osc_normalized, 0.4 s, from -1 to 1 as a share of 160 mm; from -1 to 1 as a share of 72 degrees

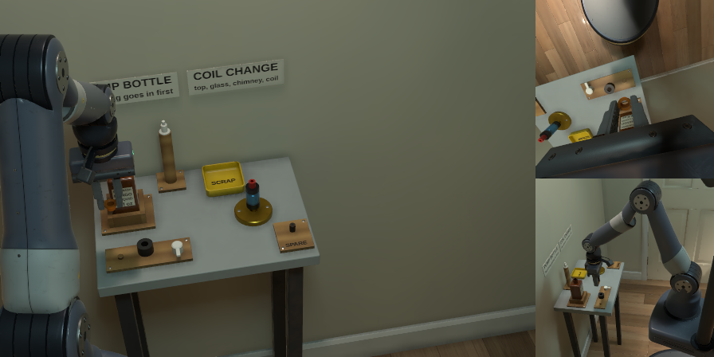R 479 25 159, 0 0 -100, -27 96 0, 23. Base. Camera -640 -400 1245, 74 8 -67, 9 -100 -2

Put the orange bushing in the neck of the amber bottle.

[0.422, 0.052, 0.278, 0.000, 0.000, 0.000, 0.72, 0.000, 0.000, 0.000]
